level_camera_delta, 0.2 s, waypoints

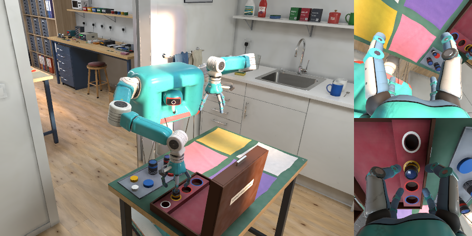R 13 755 995, 0 100 0, -6 0 100, 66, tips 0 -40 123, 40 0 123, 0 40 123, -40 0 123. L 191 528 1340, 0 100 0, 51 0 -86, 126, tips 0 73 123, 73 0 123, 0 -73 123, -73 0 123. Base. Camera 847, 1 41 91, 100 -2 0

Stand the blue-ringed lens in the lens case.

R486486526501500500501t500500500i500500500m500501500r500500500 L500500500 B500500500
